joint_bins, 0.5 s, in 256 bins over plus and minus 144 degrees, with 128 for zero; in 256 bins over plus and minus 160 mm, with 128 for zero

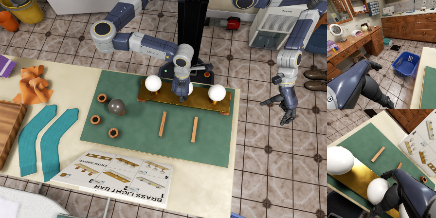R joints 15 94 -94 94 81 -83 81, 418 8 996, -42 0 -91, 91 -1 -42, 96, tips 14 -8 124, 24 102 126, 6 102 125, -10 41 63, -21 40 57. L joints 86 89 -97 108 52 -53 92, 505 396 1016, 31 -29 -91, -67 -74 0, 96, tips 15 11 124, 24 -102 126, 6 -104 125, -10 -40 66, -21 -39 60. Torso joints 616. Base. Camera 841 16 1895, -32 -10 -94, -13 99 -6

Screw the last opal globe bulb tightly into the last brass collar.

128 125 131 124 134 133 67 254 129 128 128 128 128 128 128 128 128 128 127 129 128 128 129 128 128 128 128 128 128 128 255 128 128 128 128 128 128 128 128 128 128 128 128 128 128 128 129 128 128 128
